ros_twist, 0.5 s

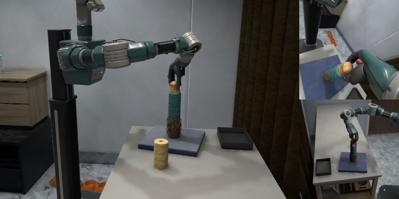R 531 -40 284, 1 0 -100, -62 79 0, 40, tips 17 18 125, 25 73 126, 7 73 126, -10 43 56, -22 42 51. Base. Camera 815 -1364 574, -28 92 -26, 95 30 1

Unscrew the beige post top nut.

twist: {linear: {x: 0.002, y: 0.000, z: 0.003}, angular: {x: 0.00, y: -0.01, z: -1.90}}
gripper: {position: 0.051}
thumb: {thumb_x: -0.002, thumb_y: -0.011, thumb_z: -0.001}
index: {index_x: -0.002, index_y: 0.015, index_z: -0.002}
middle: {middle_x: 0.000, middle_y: 0.012, middle_z: -0.002}
ring: {ring_x: 0.001, ring_y: -0.001, ring_z: 0.011}
little: {little_x: 0.000, little_y: -0.002, little_z: 0.009}
cmd_vel: {linear: {x: 0.000, y: 0.000}, angular: {z: 0.000}}
